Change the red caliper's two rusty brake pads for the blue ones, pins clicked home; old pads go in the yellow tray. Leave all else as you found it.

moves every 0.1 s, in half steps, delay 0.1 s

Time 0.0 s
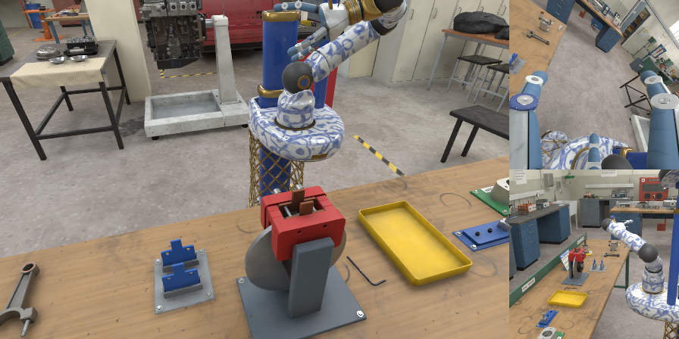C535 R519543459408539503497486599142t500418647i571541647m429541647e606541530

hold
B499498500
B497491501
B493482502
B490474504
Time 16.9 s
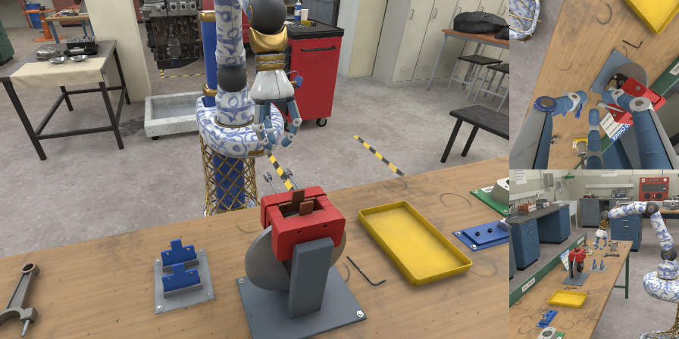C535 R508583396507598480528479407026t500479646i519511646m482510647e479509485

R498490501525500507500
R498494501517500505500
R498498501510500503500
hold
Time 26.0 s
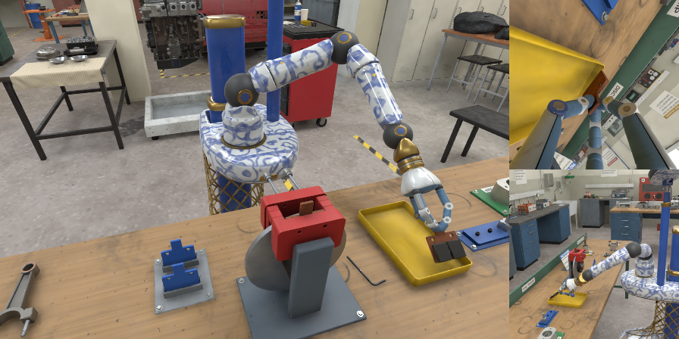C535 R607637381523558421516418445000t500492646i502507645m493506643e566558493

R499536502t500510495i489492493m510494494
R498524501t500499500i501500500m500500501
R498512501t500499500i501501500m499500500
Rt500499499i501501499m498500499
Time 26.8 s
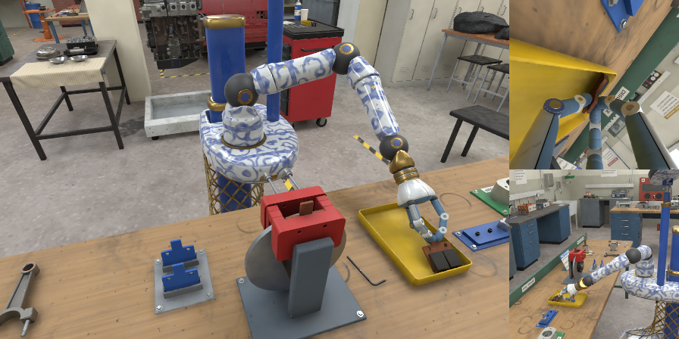C535 R607644381523557421516418445011t500485646i507509645m489508643e568564494

R498490508t500484499
R493482517t500490499i508502501m495502501
R490472526m499500501
R479456523504502501500t500496501i497497501m503498501
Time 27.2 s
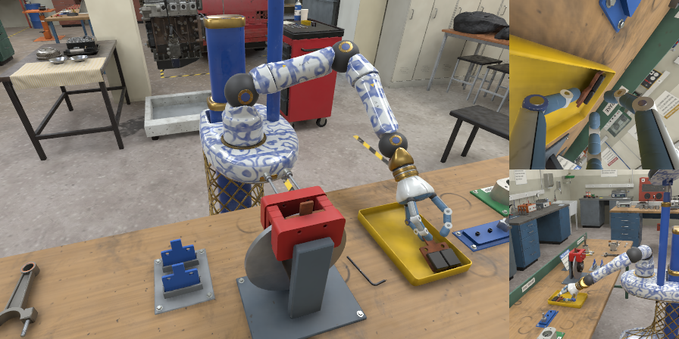C535 R606642383523557421516418445041t500467646i521514646m476514646e567562496

R463442506512502503500i497498500
R448428487517500507500i497498500m504497500
R438418471521500508500t500504500i495497498m505497498
R431414465523500507500t500517495i482489490m519489490
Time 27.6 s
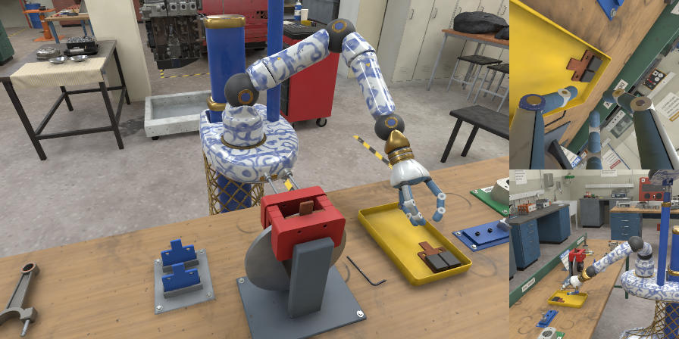C535 R597629384521564426518423438039t500463646i519512646m479512647e555536488

R428412462525500507500t500504500i500499500m501499500
R430414462525500507500t500505501i504502502m497502502
R430410461523500507500t500504503
R430410462523500507500t500512496i488493493m513493493
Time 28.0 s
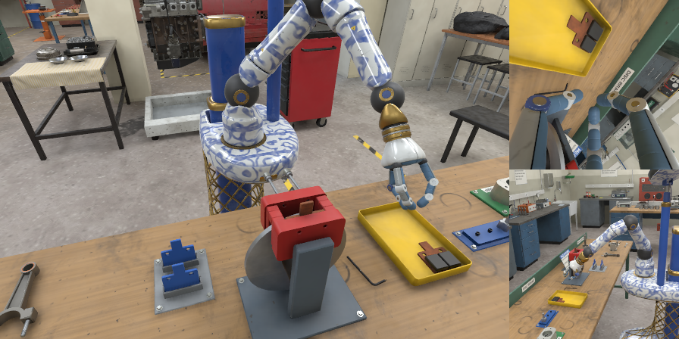C535 R582611377517577439522437426027t500472646i516509645m484509645e532515470

R429412464525500507500t500501500i502501501m498501501
R431412465525500507500t500500501i502501501m498501501
R431412465525500507500t500498502i508505504m491505504
R431420465525498507500
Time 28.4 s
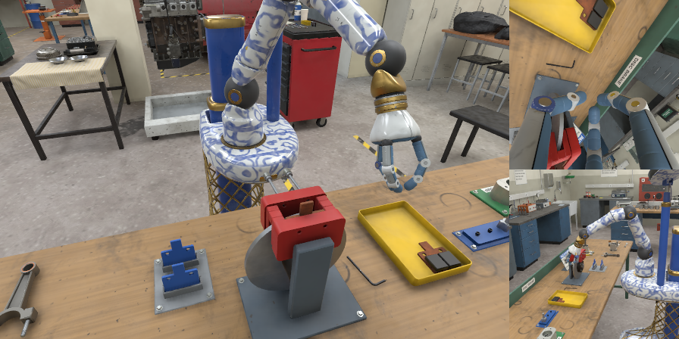C535 R567592370513587453525452416023t500477646i515509645m484509646e515508462

R428430462525498507500t500501500m498501501
R420446460525500507500
R413466457527500508500
R407482454529500509500
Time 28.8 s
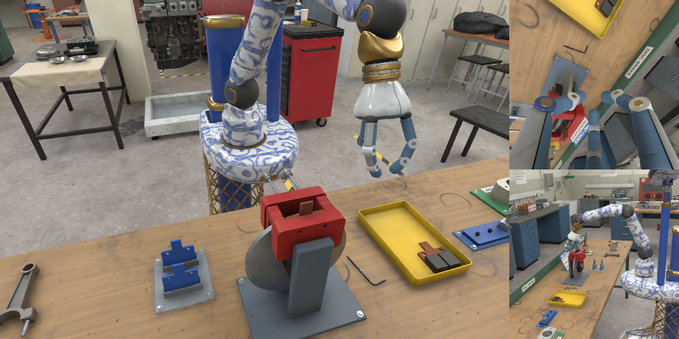C535 R550578362509595471528469409026t500478646i518510646m481511647e512510453

R404496451528500510500
R405504453526500510500
R413510457525500507500
R429518464519500506500
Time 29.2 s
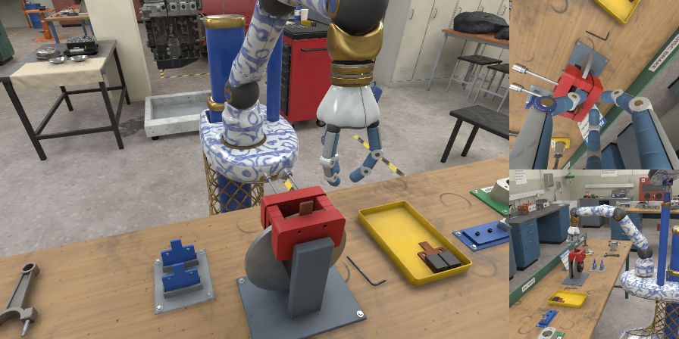C535 R529578352502600491529491405026t500478646i518510646m481511647e511519435

R453530476513500506500
R476538489t500505500i496498500m505497500
R493544496502502501500
R498540499t500505500m505497500
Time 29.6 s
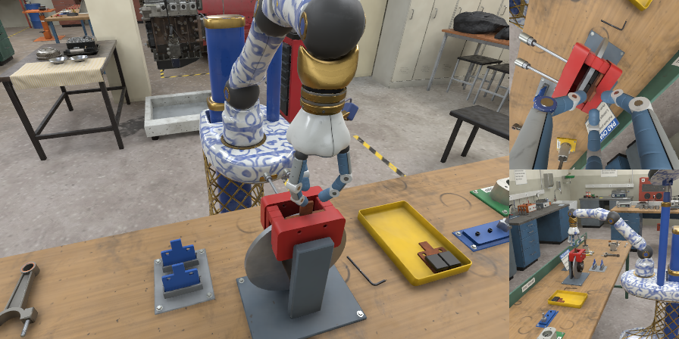C535 R520583348500600500529500404025t500479647i518510646m482510647e510523429

R500528500t500505500i496498500m505497499
R500516500t500505500i496498500m505497499
Rt500505500i496498500m505497500
Rt500505500i496497500
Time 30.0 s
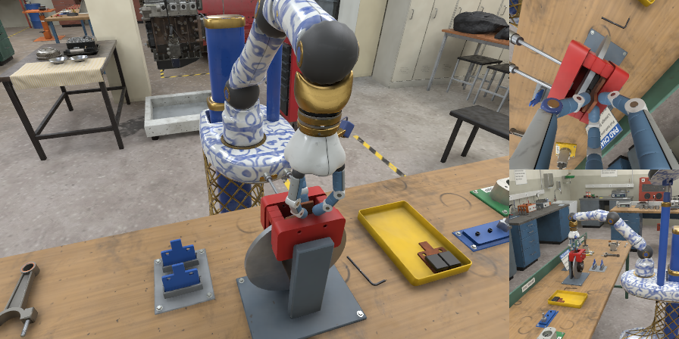C535 R520590348500600500528500404011t500487647i512507646m489507646e510524429

Rt500499500i496497500m504497500
Rt500499499i500499500m505496499
Rm506496499
Rt500509496i491494494m509494494
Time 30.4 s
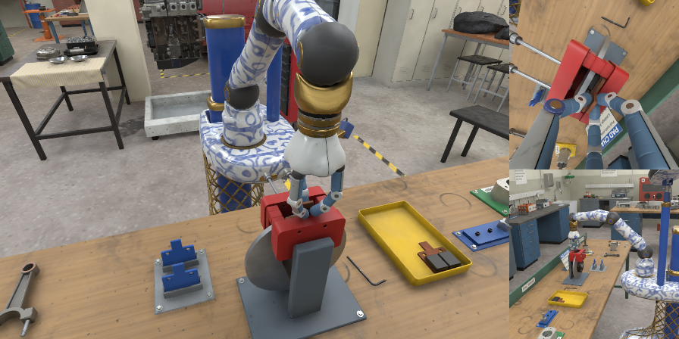C535 R520590348500600500528500404007t500486647i510506647m492505648e510524429

Rt500523488i474485481m524485479
Rt500532478i464479465m534478462
Rt500534475i464478461m535477459
hold
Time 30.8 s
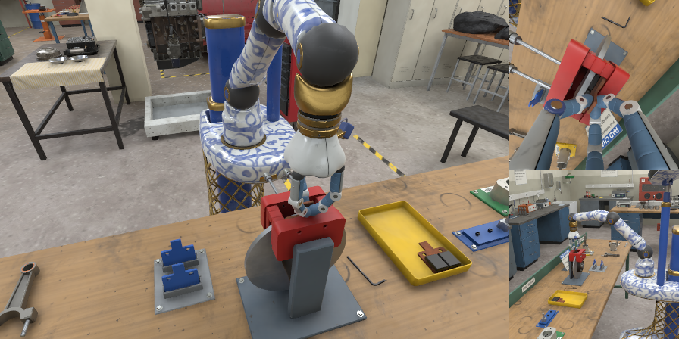C535 R520591348500600500528500404000t500490646i505505644m496505645e510524429

R499492502i465478462m535478460
R499482502t500532475
R501464502
R499440502
R499426504
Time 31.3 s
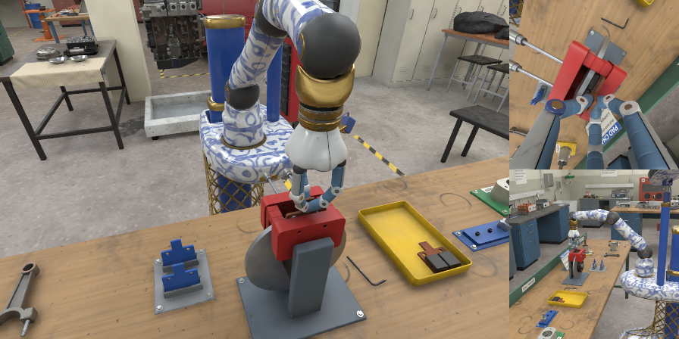C535 R520584348500600500529500404000t500490646i505505644m496505645e509524429

R499412504
R507416506499500498500
R519438512496500493500
R538460520492502483500
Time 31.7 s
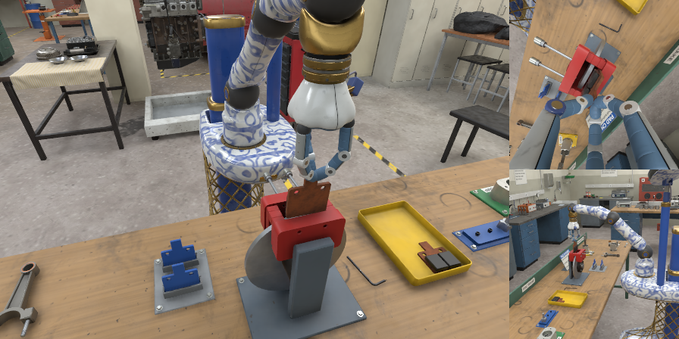C535 R522569349502600498528497404000t500490645i505505644m496505645e508523429

R558488528488504476500
R570502531486504471500i466478463
R573504534484504470500
R574516532484504470500
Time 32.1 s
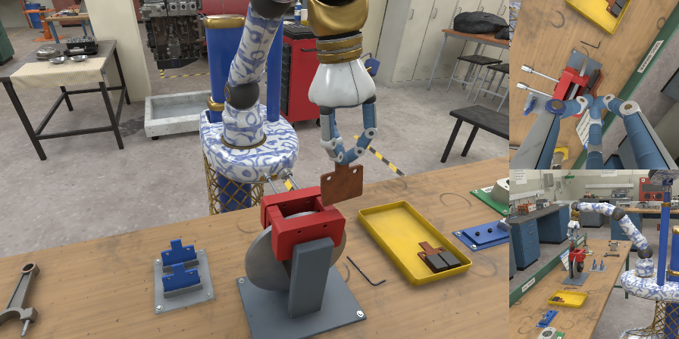C535 R537568355522597487523482404000t500490645i505505644m496505645e506513442

R572522532483504472500
R567526535482504478500
R562538537479502485500
R558554542478504491500
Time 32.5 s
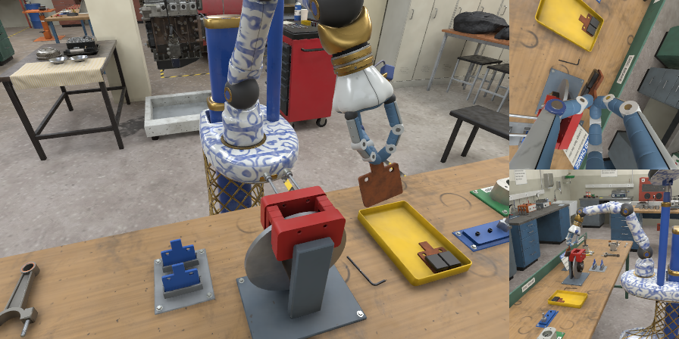C535 R553574362536589473517466408000t500491645i505505644m496505645e503507455

R555568546475504499500
R551578546474504505500
R549584546474506505500
R548584548474506505500e540502528
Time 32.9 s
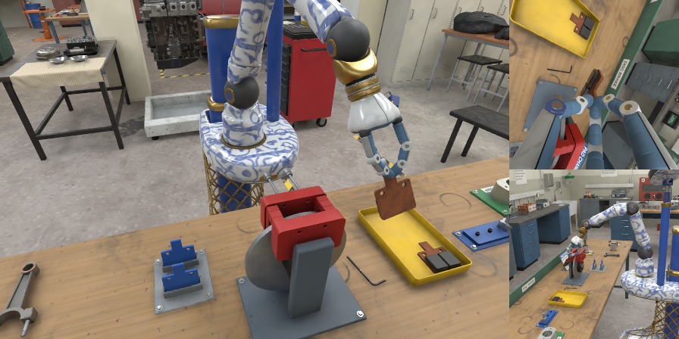C535 R563588370535584458515451414000t500491645i505505644m496505645e504505462

R548584548473504507500e567512535
R550584548475504507500t500532476
R552586549475504507500
R552582549473504507500
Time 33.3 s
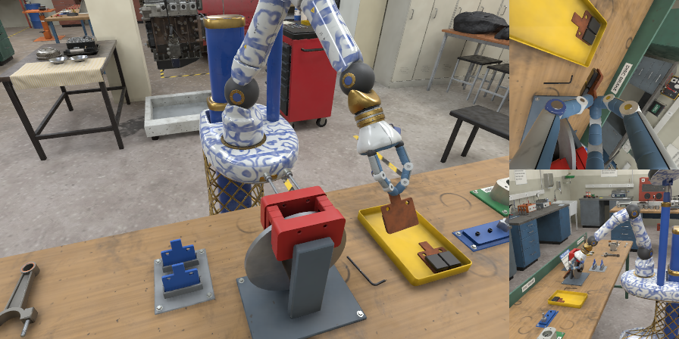C535 R575609382529575440515435425000t500491645i505505644m496505645e524510473

R552580549472504504500
R548578548472504504500
R545578545473504507500
R539564539477504506500
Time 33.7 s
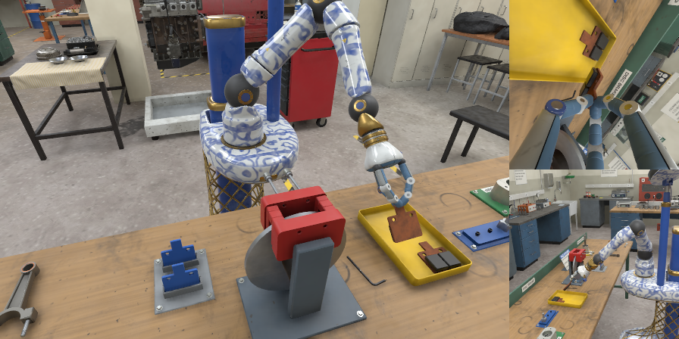C535 R584624390525564428515424437000t500491645i505505644m496505645e546526490

R527544527485502502500
R512524514492502500500
R503510505
hold
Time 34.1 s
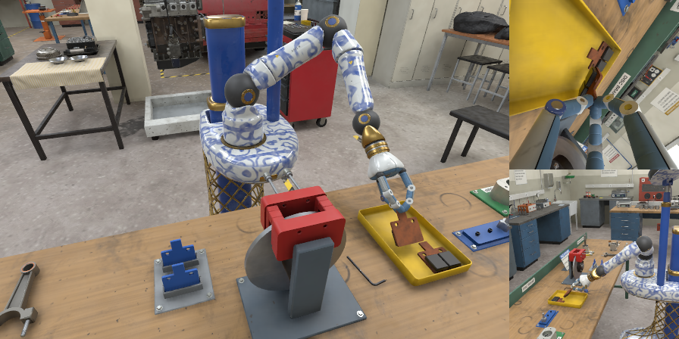C535 R589633395522557421515418445000t500491645i505505644m496505645e558547507

hold
R498506499
R500518500
R500534500
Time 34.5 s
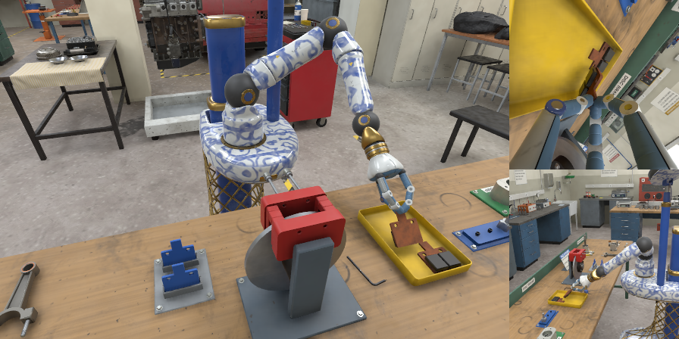C535 R589634395522557421515418445000t500491645i505505644m496505645e559548506

R499544502499498502500t500525483i472482474m529481472
R499536502t500509495i489493493m511493492
R499526502t500499500i501500500m500501500
Ri501500500m499500500
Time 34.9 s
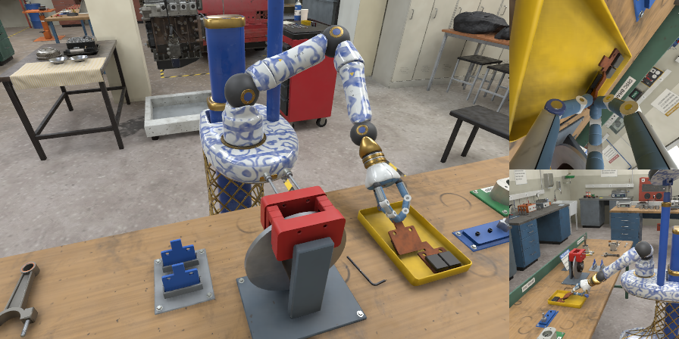C535 R589642395522557421516418445002t500488646i506506645m495506646e562555506

R499504498t500500499i501501500m499501500
Rt500499499i501501499m499501499
Rt500495499i505502500m495503499
Rt500488500i511505501m488506500
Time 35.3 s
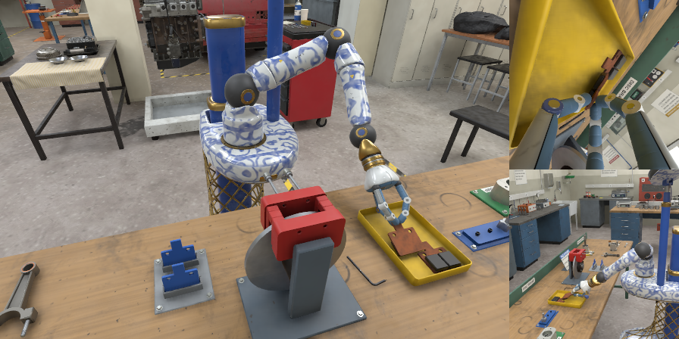C535 R589643395522557421517418445008t500485646i508507645m492507645e562555506

R499498502t500483500i514506502m485507501
R498492508t500484499
R496484513t500489500i507503501
R493476523m497501500
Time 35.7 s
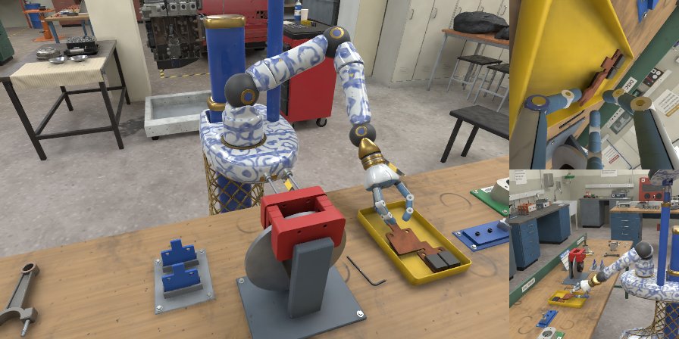C535 R589642396522557421517418445038t500468646i521512646m479513646e561554506

R485464523502500499500t500495500i497498500m503497500
R472448504508500500500t500505499i492495497m507495497
R461434476515500500500t500499500i499500500m500499500
R451424454521498500500t500505501i499500501m501499501
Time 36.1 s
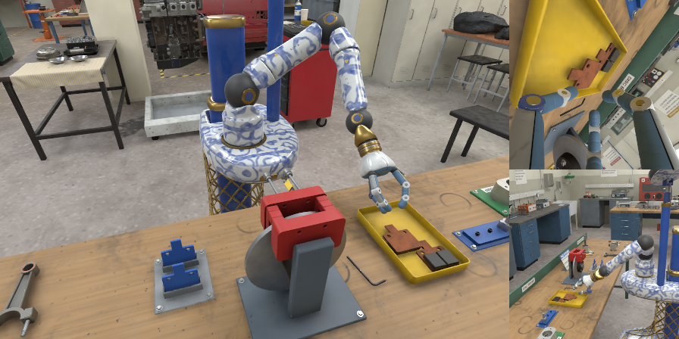C535 R584633398523561424517420442034t500466646i518510646m482511645e556544507

R446418442523498501500t500508501i501501501
R444418437523500501500t500511501
R445418440523500501500t500506499i494496498m506497498
R443416439525498501500t500516493i478487487m522487487
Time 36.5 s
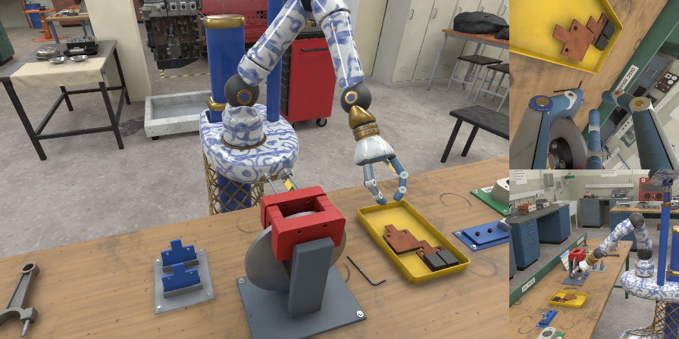C535 R572614385523574437517433428028t500475647i518511646m482510647e530513479

R443418439525498501500t500503500i501500500m499500500
R445416440523498501500t500507498i495497497m506497497
R445414440523498501500t500496504i512507506m489507506
R442418441523498501500
